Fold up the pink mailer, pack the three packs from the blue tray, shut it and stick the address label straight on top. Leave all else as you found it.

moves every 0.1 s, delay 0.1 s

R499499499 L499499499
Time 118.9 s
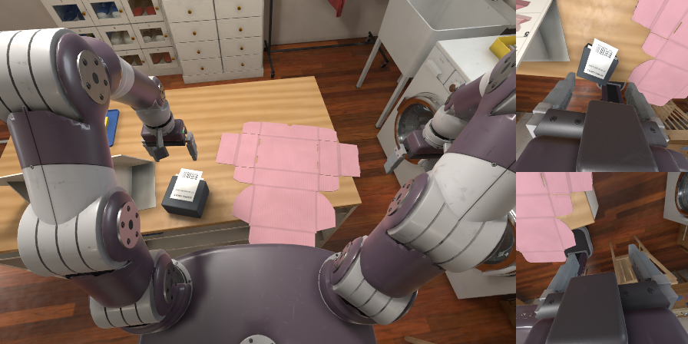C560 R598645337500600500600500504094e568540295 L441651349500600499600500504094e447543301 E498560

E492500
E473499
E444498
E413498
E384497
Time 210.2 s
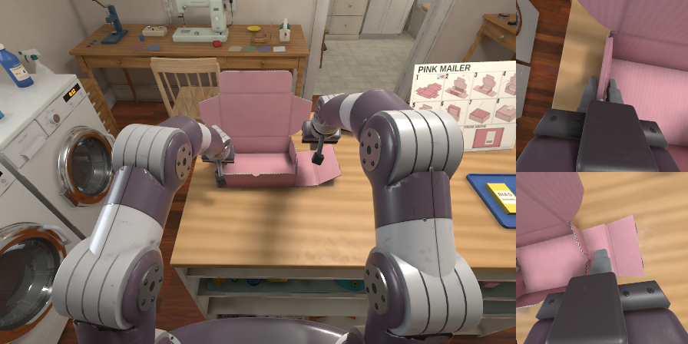C547 R547631397502588548600500496000e548551306 L467652402492583555600509502022e463563315 E500547

R551507497
R543518498
R532531498 L500501501501499502496
R516542499 L500501501501499501490
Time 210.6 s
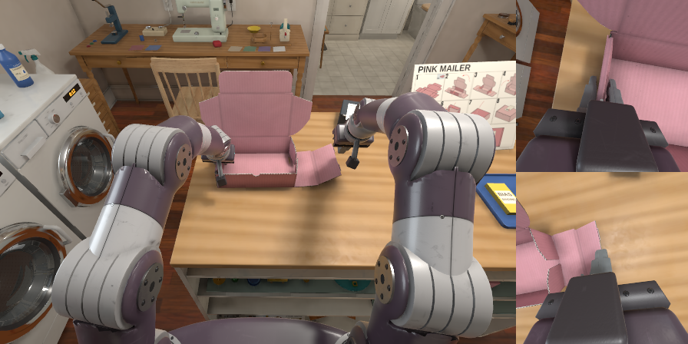C547 R567637397502588548600500496000e556554309 L467652403491583555600509502022e463563315 E500547

R503545500
R494528500 L498502501501500503505
R493509499
L498502501501499502500
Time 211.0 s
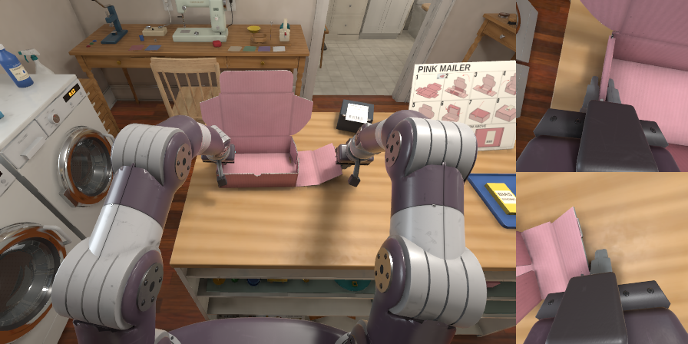C547 R569651397502588548600500495000e557559313 L467652402492583555600508502021e462563315 E500547

hold
hold
R499499500 L499500500500500500500
hold
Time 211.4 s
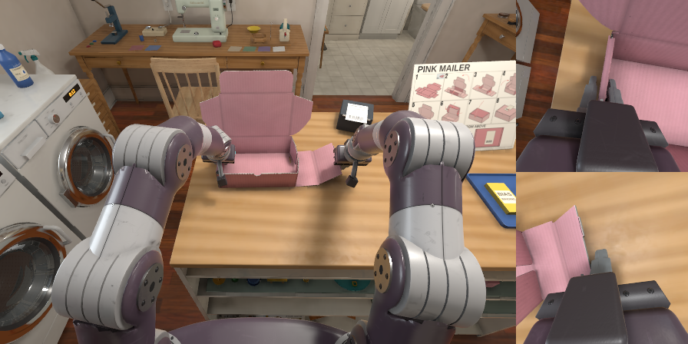C547 R568651397503588548600500495000e557559314 L467652403491583555600509502022e462563315 E500547

R500499499 L499499500
hold
hold
R496498500501500500500 L498500501502499501500
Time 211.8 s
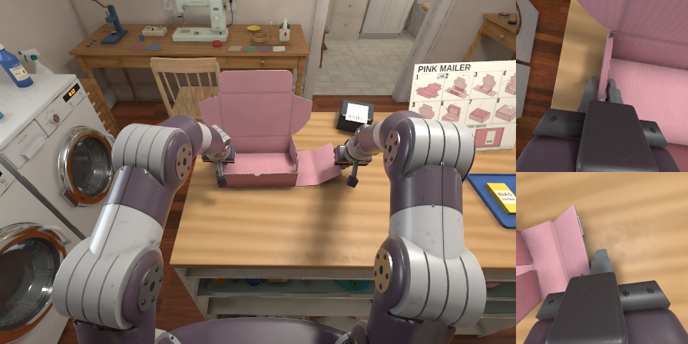C547 R569651396503588548600500495000e557559313 L467652402492583554600509502022e462563315 E500547

R491495502502499500500 L497500501503499502500
R484483502502499500500
R477471501
R472466500
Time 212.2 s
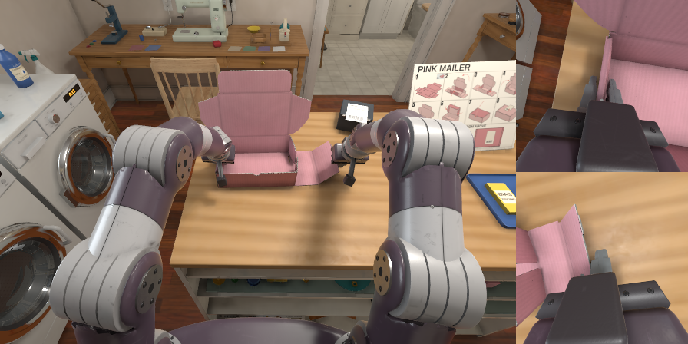C547 R564646397502587550600500496000e553556311 L466652403490582556599510503022e462563314 E500547

R469467500500500500510
R466471501500500500509
R464474501500500500540
R461480501500500500540
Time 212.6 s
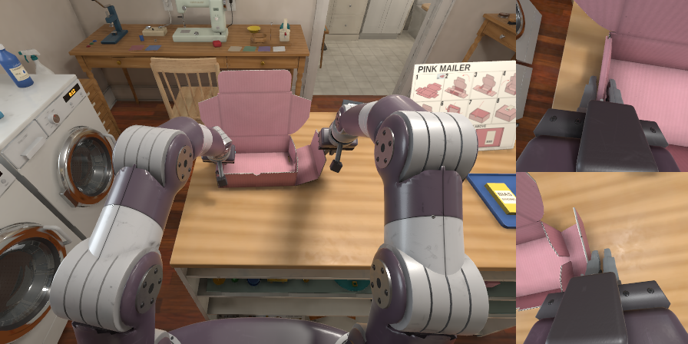C547 R550633398502586550600500496014e547551306 L466652403490582556599510503022e463563315 E500547

R459486502500500500540 L499500500501500500497
R458498502500500501524 L499500501501500500509
R460509501500500501522
R467521501
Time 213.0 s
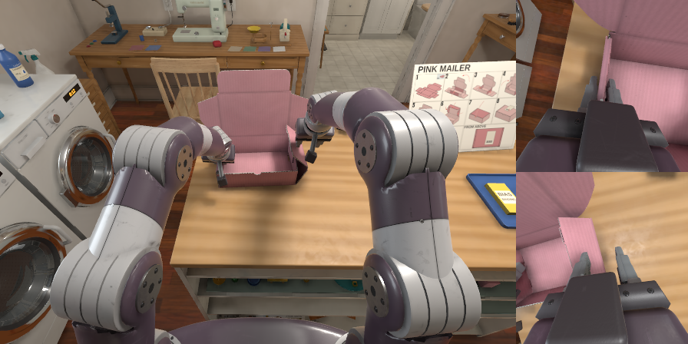C547 R535629398502587550600500496048e541551306 L466652403490582556599510504020e463563315 E500547

R475530501500500500518
R486531501
R495527500500500500508
R502521499
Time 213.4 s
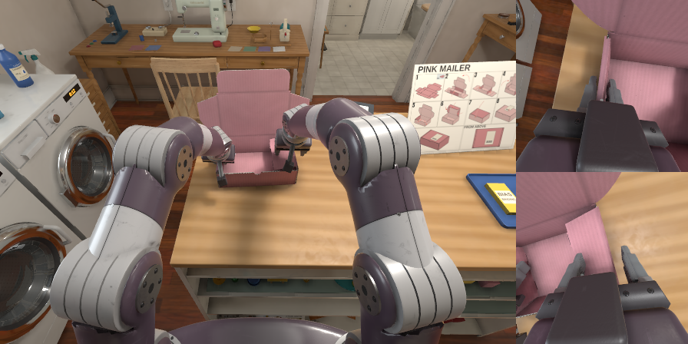C547 R524639399502587550600500496067e536556311 L466652403490582556599510503022e463563315 E500547

R506517499500500500492
R507513499
R508510499500500500489 L500501500
R506508499
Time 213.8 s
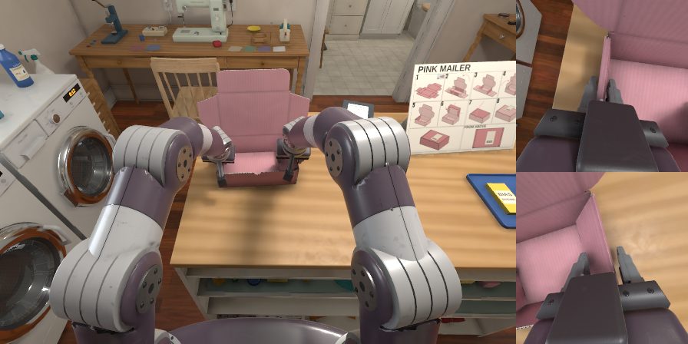C547 R526648399502587550600500496043e536559313 L467651403490582556599510503022e463563315 E500547

R505507499500500500491
R503507499
R502505499
R502504499
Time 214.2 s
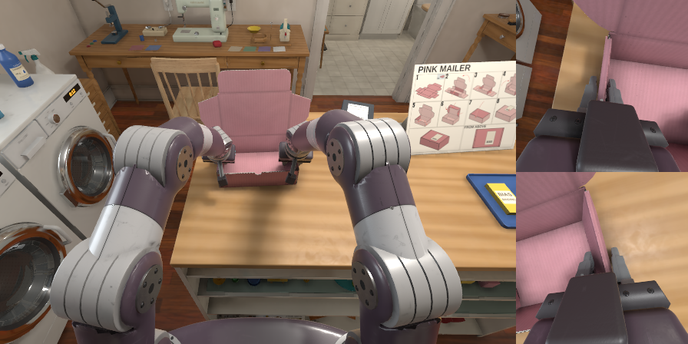C547 R527650399501586551600501496035e537560314 L467652403490582556599510503021e463563315 E500547

hold
hold
hold
hold
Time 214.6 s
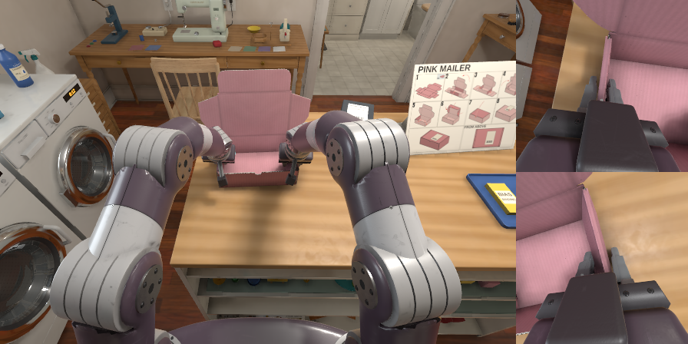C547 R527650399501586550600501496035e537560314 L467652403490582556599510503021e463563315 E500547

hold
hold
R501500510501496497491
R502500520503494494486 L498500500
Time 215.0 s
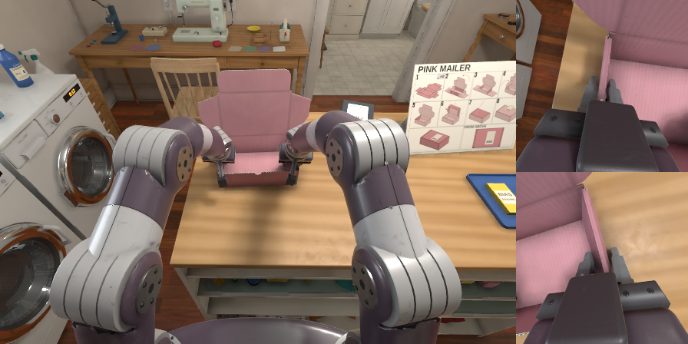C547 R527650399502586550600501496035e537560314 L467652403490582556599510503021e463563315 E500547

R507500516505497492500 L493500500501495501500
R510500508506502492500 L489499499501491501500
R509501504504504495500 L491500499501493501500
R507502502502503497500 L494502499
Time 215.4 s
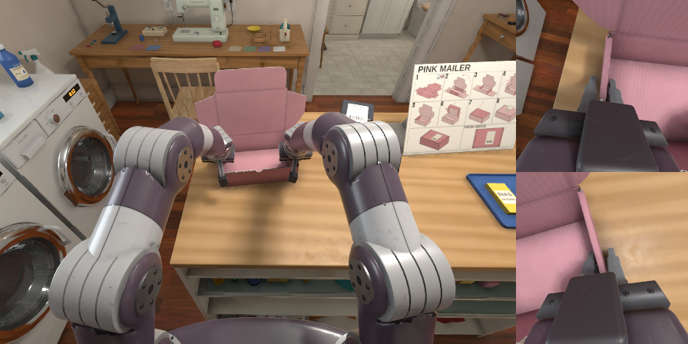C547 R529651404506583555600492501022e536563316 L465651403486582555599510511023e463564314 E500547

R506504502 L495504500
R505506502 L495507500
R505508503 L495509501
R505510503 L495511501
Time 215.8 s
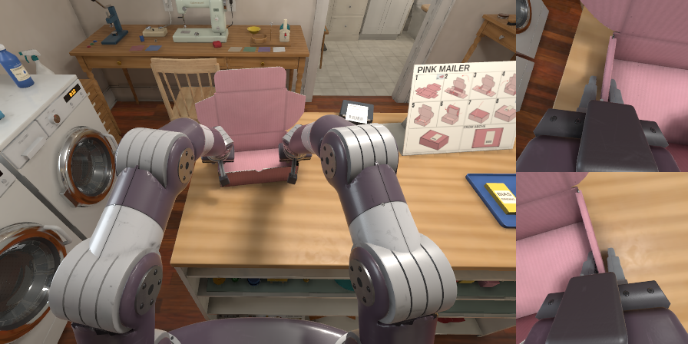C547 R529651406507582557600491501022e535564318 L465652404485582556599509512022e463565316 E500547

hold
hold
L495510501
hold
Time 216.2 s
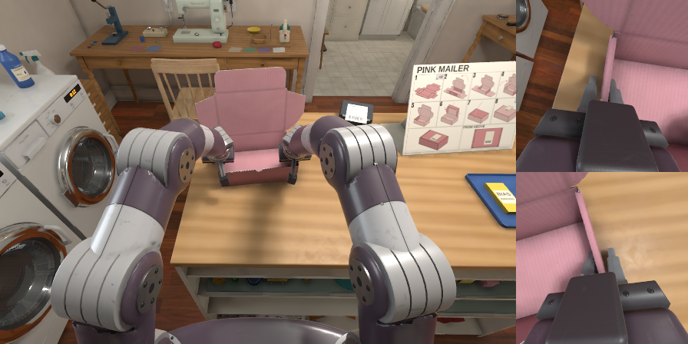C547 R529652406507582557600491501022e536564318 L465652404486582555599509512022e463565317 E500547

hold
R505511503 L495511502
R505512504 L495512502
R505513504 L495513503
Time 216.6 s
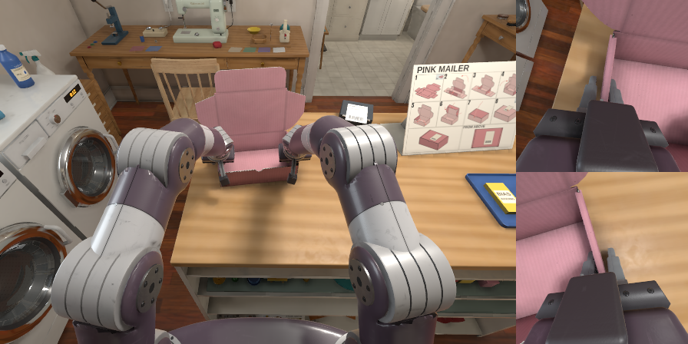C547 R529652406507582557600491501023e536565319 L465652404486582555599509512022e463565317 E500547

R505514504 L495514503
R505515504 L495514503
hold
hold
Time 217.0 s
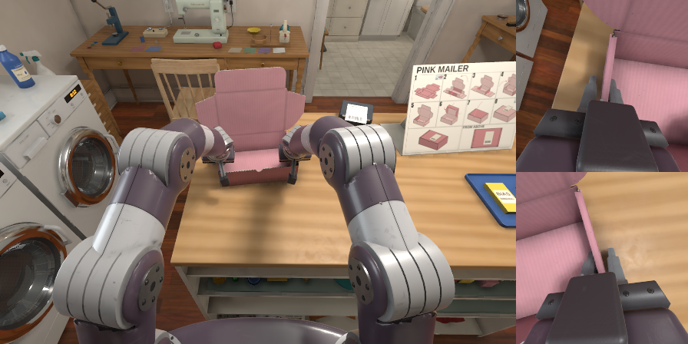C547 R529652406507582557600491501023e536565319 L465652404486582555599509512022e463565318 E500547

R505513504499502499497
hold
hold
R503504502500502498500
